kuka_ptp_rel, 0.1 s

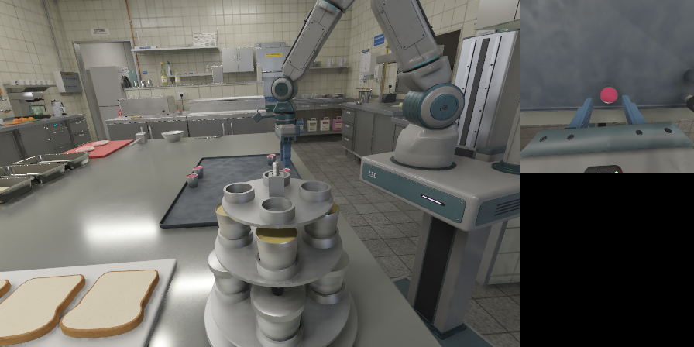R joints 23 23 -10 125 7 32 -26, 401 -214 932, 0 0 -100, -22 -97 0, 53. Torso joints 546. Camera 728 522 1170, -29 -90 -33, -95 32 -5

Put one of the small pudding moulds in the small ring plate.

PTP_REL {A1 0.21, A2 0.15, A3 0.07, A4 -0.13, A5 0.10, A6 0.08, A7 -0.23}
